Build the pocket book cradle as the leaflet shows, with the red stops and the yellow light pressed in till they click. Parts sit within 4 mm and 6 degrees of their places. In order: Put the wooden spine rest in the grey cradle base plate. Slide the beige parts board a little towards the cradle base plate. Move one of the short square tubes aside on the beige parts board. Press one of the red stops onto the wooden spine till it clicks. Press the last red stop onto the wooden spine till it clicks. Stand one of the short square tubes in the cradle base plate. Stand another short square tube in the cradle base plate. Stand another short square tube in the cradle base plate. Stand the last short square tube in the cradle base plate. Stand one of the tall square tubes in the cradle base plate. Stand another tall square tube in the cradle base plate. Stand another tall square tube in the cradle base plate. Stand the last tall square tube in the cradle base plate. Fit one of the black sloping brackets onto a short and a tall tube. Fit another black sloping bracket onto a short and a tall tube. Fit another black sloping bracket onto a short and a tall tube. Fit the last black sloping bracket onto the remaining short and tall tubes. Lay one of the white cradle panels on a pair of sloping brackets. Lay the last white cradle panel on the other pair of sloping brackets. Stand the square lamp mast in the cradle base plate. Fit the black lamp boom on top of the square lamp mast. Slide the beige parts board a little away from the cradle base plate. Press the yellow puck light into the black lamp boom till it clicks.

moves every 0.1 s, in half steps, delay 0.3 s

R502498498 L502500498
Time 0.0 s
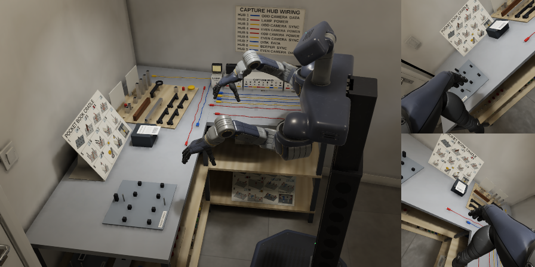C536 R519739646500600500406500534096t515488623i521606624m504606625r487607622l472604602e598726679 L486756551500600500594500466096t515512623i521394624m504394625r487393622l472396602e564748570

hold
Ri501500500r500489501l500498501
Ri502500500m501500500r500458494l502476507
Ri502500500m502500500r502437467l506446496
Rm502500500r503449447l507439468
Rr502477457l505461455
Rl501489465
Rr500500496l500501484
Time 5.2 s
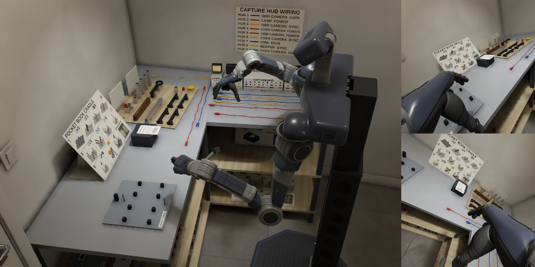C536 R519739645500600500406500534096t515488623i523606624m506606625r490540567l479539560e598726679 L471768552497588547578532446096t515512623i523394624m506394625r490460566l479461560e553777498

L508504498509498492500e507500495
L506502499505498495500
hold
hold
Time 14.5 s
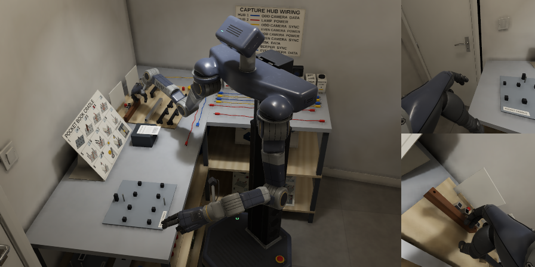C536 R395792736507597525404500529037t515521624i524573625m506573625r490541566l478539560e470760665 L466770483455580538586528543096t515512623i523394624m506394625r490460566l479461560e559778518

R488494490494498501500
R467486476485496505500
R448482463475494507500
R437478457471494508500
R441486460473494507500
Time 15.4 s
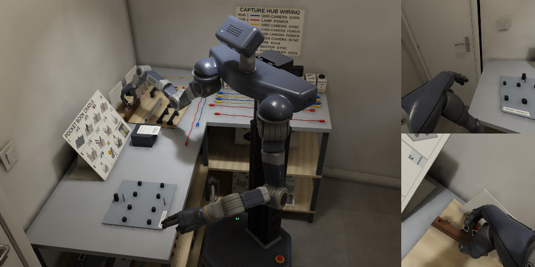C536 R380789725501600503403500523037t515521624i524573625m506573625r490541566l478539560e461752668 L466770483455580538586528543096t515512623i523394624m506394625r490460566l479461560e559778518

hold
R502498500
hold
R502510500
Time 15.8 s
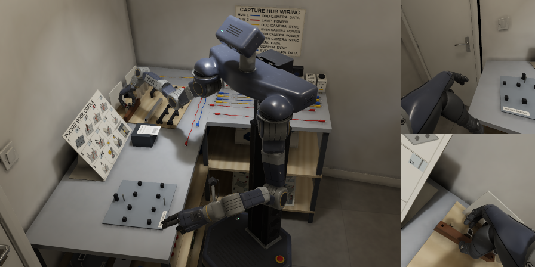C536 R378790724500600499403500523037t515521624i524573625m506573625r490541566l478539560e459751668 L466770483455580538586528543096t515512623i523394624m506394625r490460566l479461560e559778518

R504528499502500502500
R504538499
R502536500
R502530500
R502524500
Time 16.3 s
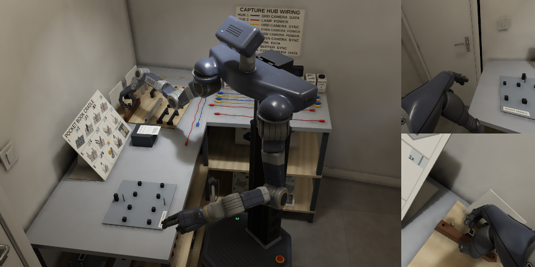C536 R378794724500600500403500523037t515521624i524573625m506573625r490541566l478539560e459751668 L466770483455580538586528543096t515512623i523394624m506394625r490460566l479461560e559778518

R502516500
R504506499
hold
hold
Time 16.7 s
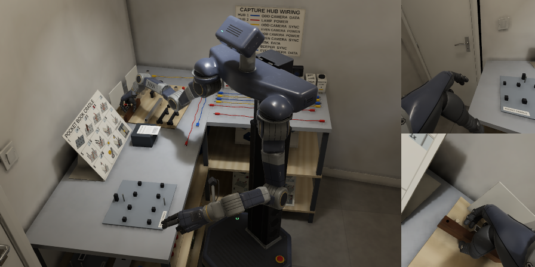C536 R378801724500600500403500523037t515521624i524573625m506573625r490541566l478539560e459752667 L466770483455580538586528543096t515512623i523394624m506394625r490460566l479461560e559778518

R502498500t500505500i500496500m500496500
hold
Ri500496500m500496500
Rt500504500i500496500m500496500
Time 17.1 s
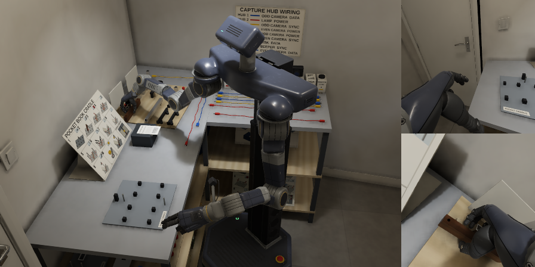C536 R378802724500600500403500523037t515521624i524573625m506573625r490541566l478539560e459752667 L466770483455580538586528543096t515512623i523394624m506394625r490460566l479461560e559778518

Ri500496500m500496500
Rt500503500i500496500m500496500
Rt500504500i500496500m500496500
Ri500496500m500496500
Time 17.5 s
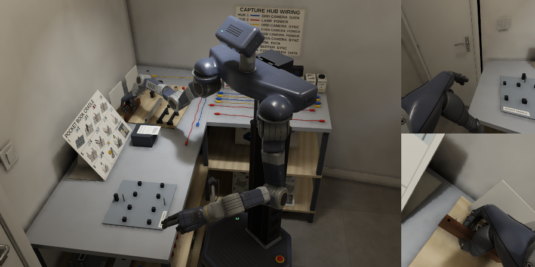C536 R378802724500600500403500523026t515526624i524567625m506567625r490541566l478539560e459752667 L466770483455580538586528543096t515512623i523394624m506394625r490460566l479461560e559778518

Rt500504500i500495500m500496500
Rt500499500i500497500m501500500
Rt500506498i499498499m500498499l501500499
R504498499500502500500t501513496i499496498m500495498r500500497l501500497
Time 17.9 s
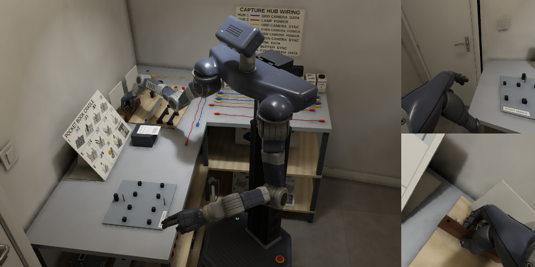C536 R378802724500600500403500523018t515530624i524563625m506563625r490541566l478539560e459752667 L466770483455580538586528543096t515512623i523394624m506394625r490460566l479461560e559778518

Rt501518495i499494498m499493497
R502498500t501516495i499493498r500500497l501500497
R502490500i499492498m500492497r500500497l501500497
R502480500
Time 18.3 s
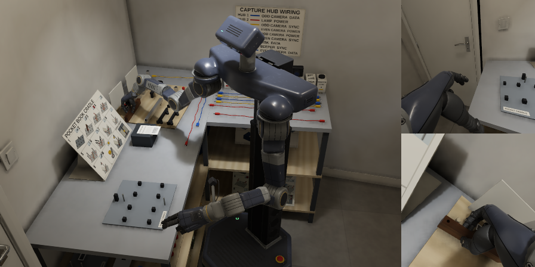C536 R378802724500600500403500523016t515531624i524562625m506562625r490541564l479539558e459753667 L466770483455580538586528543096t515512623i523394624m506394625r490460566l479461560e559778518

R502468500r500500497l500500498
R502460500r500501497l500500498
R502464500
Rr500501497l500501498
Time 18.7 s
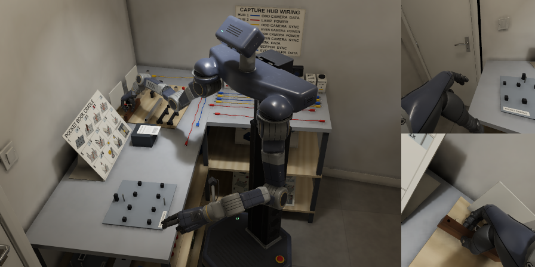C536 R378800724500600500403500524015t515532624i524562625m507563625r490540561l479539555e459753667 L466770483455580538586528543096t515512623i523394624m506394625r490460566l479461560e559778518

hold
hold
Rt502515495r500501499l500501499
R505494495500498502500
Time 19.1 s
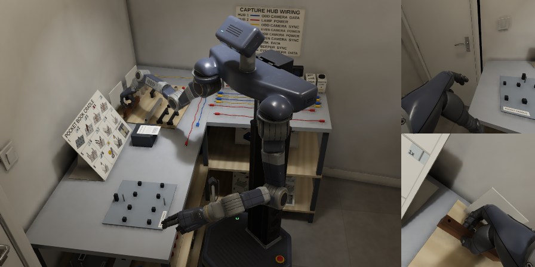C536 R378794724500600500403500524015t515532624i524562625m507562625r490541558l479540552e459752667 L466770483455580538586528543096t515512623i523394624m506394625r490460566l479461560e559778518

R512484469500492502500e518522490
R521474439502484500500
R529468417502478500500
R531464406500476502500
R532462404500474500500
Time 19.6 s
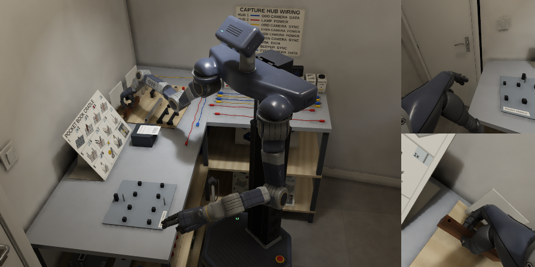C536 R379794723499600500403499522015t515532624i524562625m507562625r490542556l478541551e461754666 L466770483455580538586528543096t515512623i523394624m506394625r490460566l479461560e559778518

R532462404500474500500
R532462404500476500500
R532462404498474500500
R530462403498474500500
